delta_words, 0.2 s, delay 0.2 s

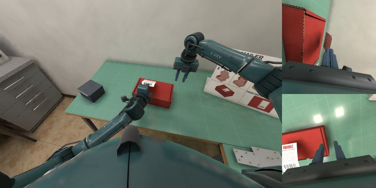R 226 387 455, 0 100 0, 97 0 -25, 30. L 34 400 411, 28 25 93, 7 -97 24, 0. Base. Head -5 49. Camera 550, 0 75 66, 100 0 0

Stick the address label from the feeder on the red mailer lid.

R right 0 L right 51 down 2 near 2 tipaway 1 ccw 1 close 1 B500500500 E500500
